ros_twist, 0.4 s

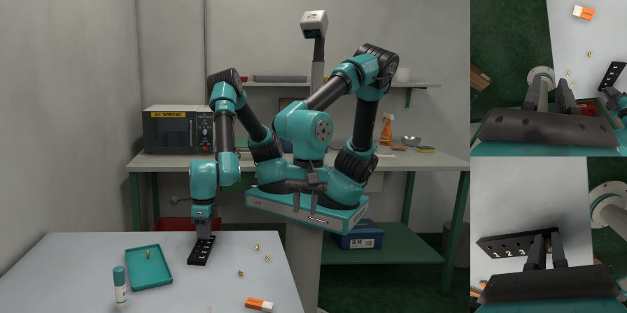R 652 -40 29, 2 3 -100, -88 -47 -3, 13. L 653 286 202, 5 1 -100, 34 -94 0, 28. Camera 1369 606 526, -78 -57 -25, -60 80 1

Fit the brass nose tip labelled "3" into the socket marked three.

right_twist: {linear: {x: 0.000, y: 0.000, z: 0.006}, angular: {x: 0.00, y: 0.00, z: 0.00}}
right_gripper: {position: 0.020}
left_twist: {linear: {x: 0.000, y: 0.000, z: 0.000}, angular: {x: 0.00, y: 0.00, z: 0.00}}
left_gripper: {position: 0.028}
